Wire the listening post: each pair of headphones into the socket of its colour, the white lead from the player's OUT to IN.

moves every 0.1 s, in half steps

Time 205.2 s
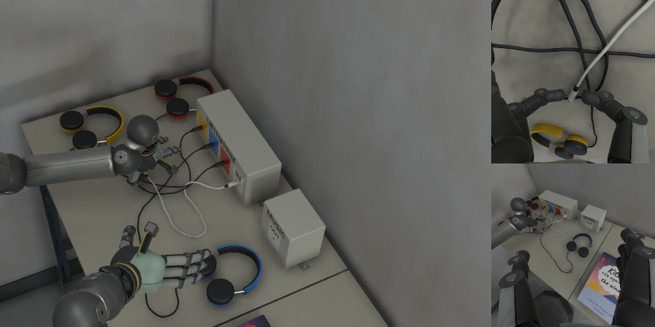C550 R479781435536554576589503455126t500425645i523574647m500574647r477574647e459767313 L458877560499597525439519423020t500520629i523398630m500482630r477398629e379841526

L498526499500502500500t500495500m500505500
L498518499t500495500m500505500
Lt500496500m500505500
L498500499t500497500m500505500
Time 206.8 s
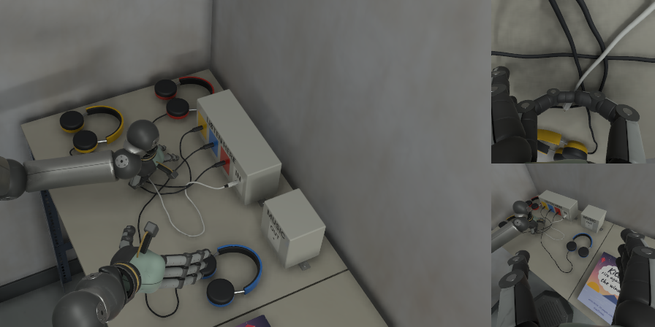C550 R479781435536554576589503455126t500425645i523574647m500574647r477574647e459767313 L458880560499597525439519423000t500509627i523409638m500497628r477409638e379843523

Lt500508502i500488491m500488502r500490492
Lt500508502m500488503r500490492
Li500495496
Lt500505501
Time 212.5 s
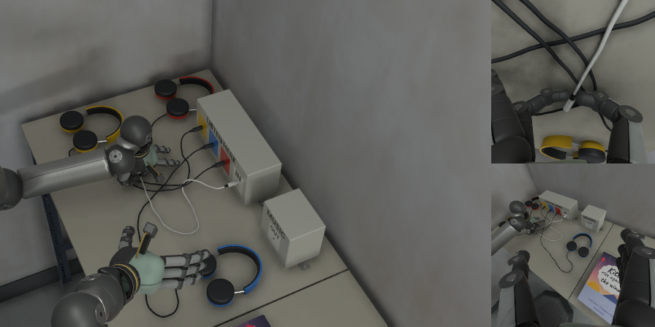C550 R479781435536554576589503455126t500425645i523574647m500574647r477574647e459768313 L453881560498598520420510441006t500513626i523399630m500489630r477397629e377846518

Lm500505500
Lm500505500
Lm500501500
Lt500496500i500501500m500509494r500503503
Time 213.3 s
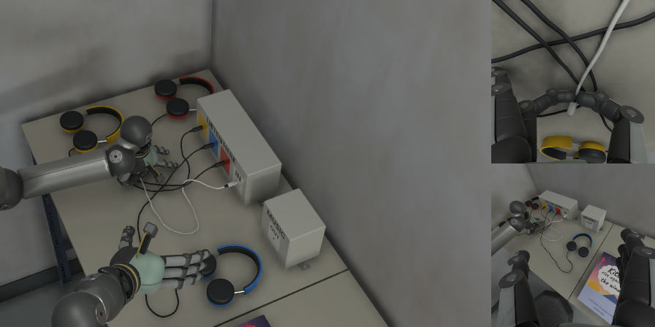C550 R479781435536554576589503455126t500425645i523574647m500574647r477574647e459768313 L453881560498598520420510441000t500513626i523406636m500496629r477402633e377846518

Lt500487494i500504502r500507505
Li500503502m500521484r500507505
Lt500487494i500503502r500507504
Li500506504r500507504
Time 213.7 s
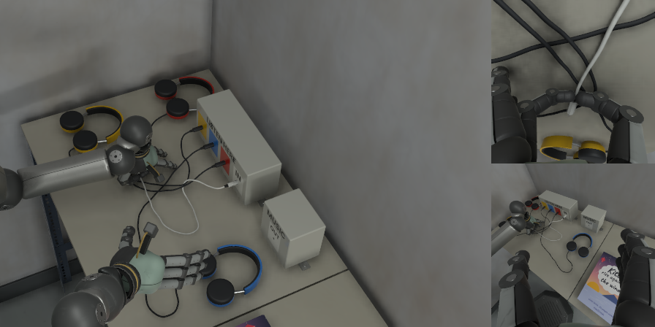C550 R479781435536554576589503455126t500425645i523574647m500574647r477574647e459768313 L453881560498598520420510441000t500512626i523409639m500495629r477411639e377846518

L501504503i500505503r500507504
L502490501501502498500i500503502r500507504
L503470499502506496500
L505450496503510495500t500486493i500503502m500522483r500504502
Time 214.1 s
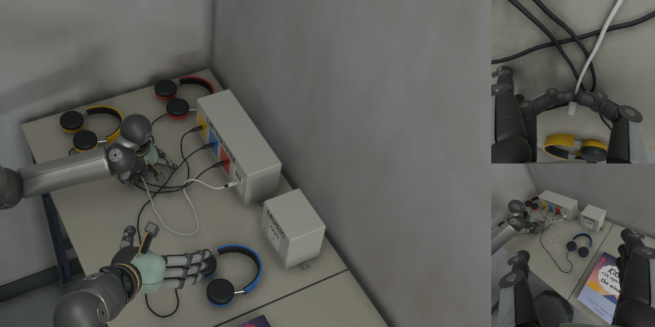C550 R479781435536554576589503455126t500425645i523574647m500574647r477574647e459768313 L454879561500598520419512443000t500512627i523413641m500495630r477419644e377845519

L509442487505514494500t500486492i500502501
L527456466505530496500e509494509
L544474446503544499500m500524482r500502501
L554484436502552501500i500501500
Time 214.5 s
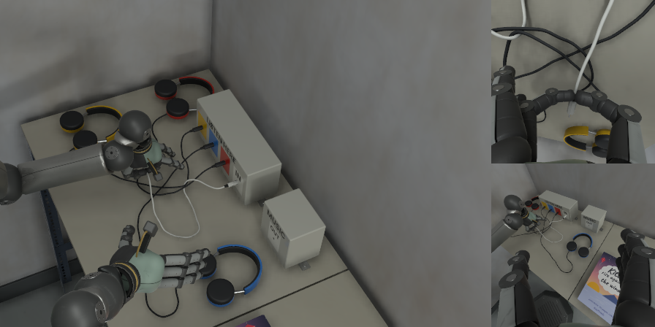C550 R479781435536554576589502455126t500425645i523574647m500574647r477574647e459767313 L460870554507597522409515462000t500511628i523415642m500495631r477421645e378845520

L559488429503558499500
L559488427503560499500t500485491i500502501m500524481
L559488427503560499500i500504502
L559490425502558501500
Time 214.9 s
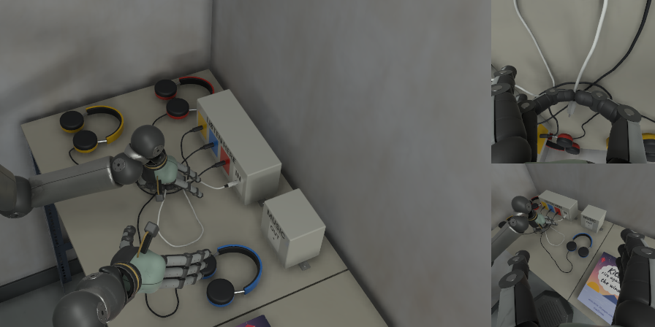C550 R479781435536554576589503455126t500425645i523574647m500574647r477574647e459767313 L472868541515597519401515500000t500511628i523416643m500495631r477422645e386848512

L562494420501556503500
L562496420501554503500
L560498421499550502500i500502501m500525480
L557500421498548504500
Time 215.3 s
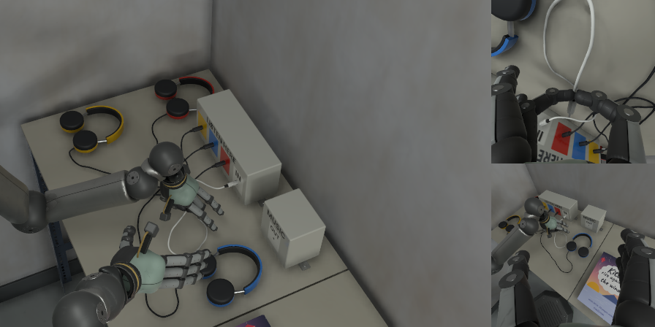C550 R479781435536554576589503455126t500425645i523574647m500574647r477574647e459767313 L487867521520597512411512545000t500511628i523420644m500495632r477422645e397849503

L555500420497546505500
L556502419497546505500
L554502422500544504500
L554502422500542504500
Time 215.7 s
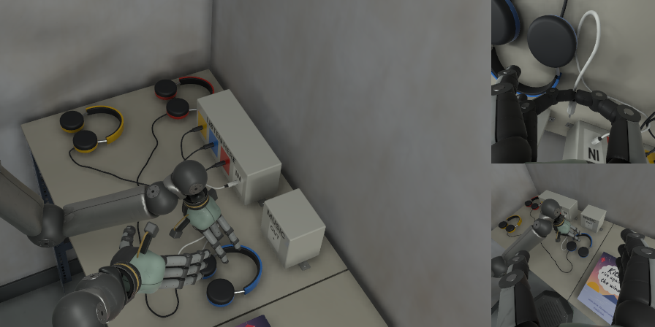C550 R479781435536554576589503455126t500425645i523574647m500574647r477574647e459767313 L500868504517598504431509572000t500511629i523421645m500495632r477422645e408847493

L549502428498540504500
L538500445498532504500
L525500461499522502500m500524481
L512500481
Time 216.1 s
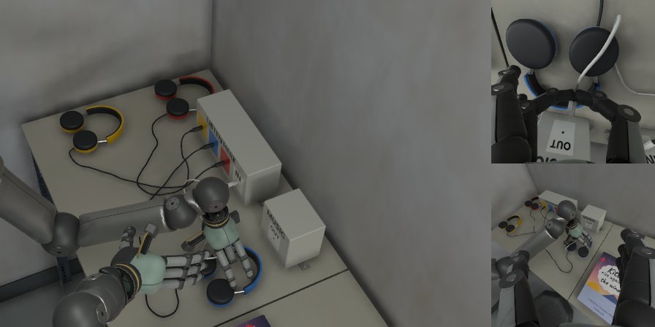C550 R479781435536554576589503455126t500425645i523574647m500574647r477574647e459767313 L509869491515599499451508587000t500511629i523421645m500495632r477422645e417844485

L500500496498502499500
L497498501m500525479
L497498501
hold
hold
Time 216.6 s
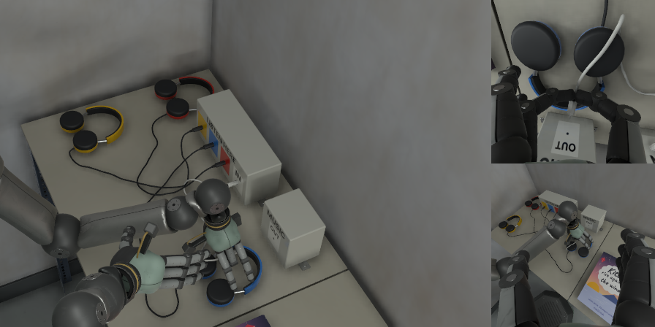C550 R479781435536554576589503455126t500425645i523574647m500574647r477574647e459767313 L509869490515599498452509587000t500511629i523421645m500495632r477422645e417844485

hold
L498500504
hold
hold
L501498503
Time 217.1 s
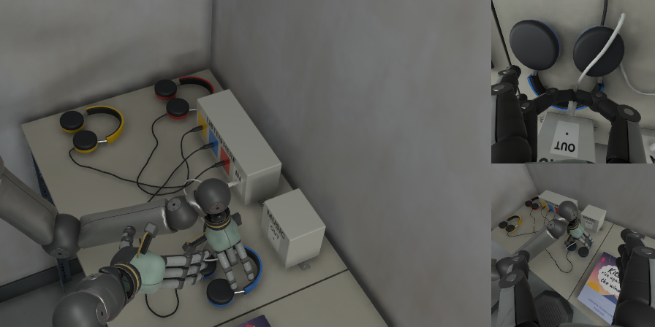C550 R479781435536554576589503455126t500425645i523574647m500574647r477574647e459767313 L509869491515599498452509587000t500511629i523421645m500495632r477422645e417844485

L515500510
L531500518
L540500523
L540502523
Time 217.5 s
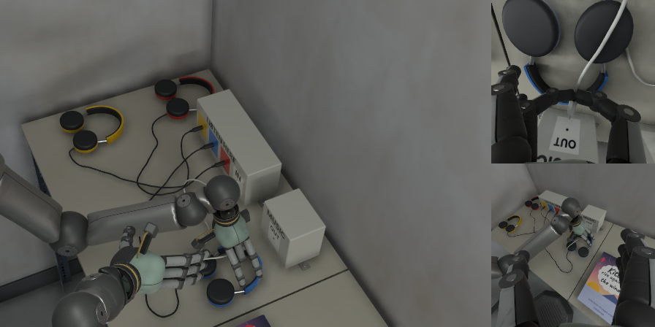C550 R479781435536554576589503455126t500425645i523574647m500574647r477574647e459767313 L515870494515599498452509587000t500511629i523421645m500495632r477422645e422841485

L535502520
L527500517
L515498510
hold
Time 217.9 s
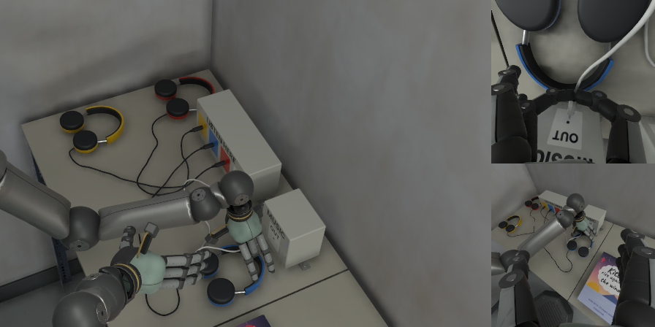C550 R479781435536554576589503455126t500425645i523574647m500574647r477574647e459767313 L522870498514599498451509587000t500511629i523421645m500495632r477422645e428837485

L498498499
hold
hold
hold
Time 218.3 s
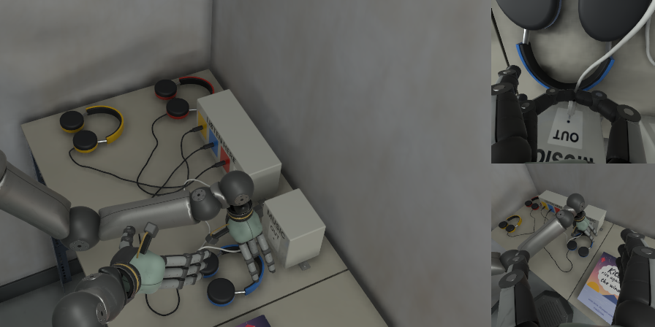C550 R479781435536554576589503455126t500425645i523574647m500574647r477574647e459767313 L522870498515599498452509587000t500511629i523421645m500495632r477422645e428837485

L511504506
L521508511
L522506509
L515504506503500499500
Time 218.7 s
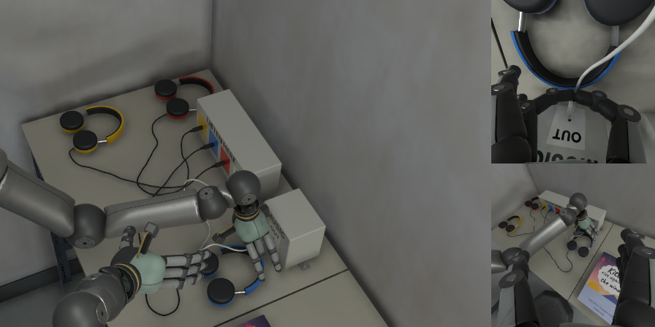C550 R479781435536554576589503455126t500425645i523574647m500574647r477574647e459767313 L526872499515599498452509587000t500511629i523421645m500495632r477422645e431834485

L509504505
L506502505
L508500506
L506502505
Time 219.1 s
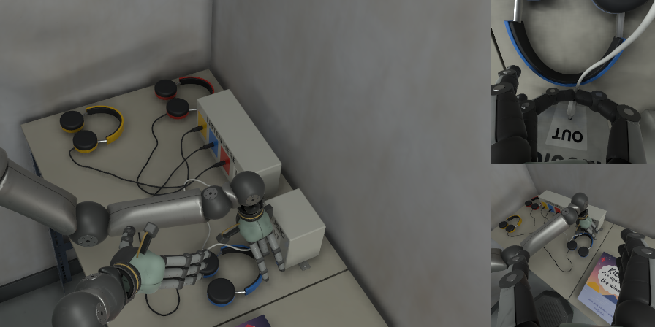C550 R479781435536554576589503455126t500425645i523574647m500574647r477574647e459767313 L528873500515599499451508587000t500511629i523421645m500495632r477422645e432833486

L503498504
L502490501
L504486502
L504484502
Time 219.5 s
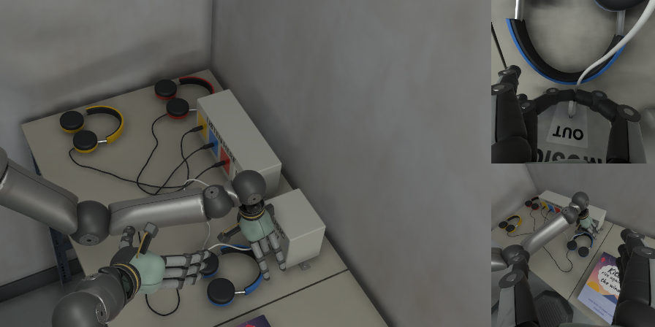C550 R479781435536554576589503455126t500425645i523574647m500574647r477574647e459767313 L529872500515599499451508587000t500511629i523421645m500496632r477422645e433832486

hold
hold
hold
hold
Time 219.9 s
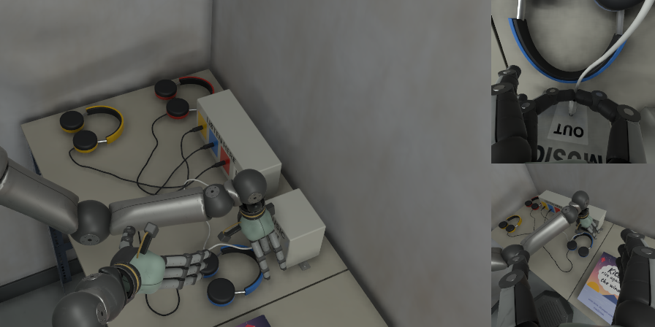C550 R479781435536554576589503455126t500425645i523574647m500574647r477574647e459767313 L529871500514599499451508587000t500511629i523421645m500496632r477422645e433832486

L501494503
hold
L501494503500504496500
L503494504502510492500
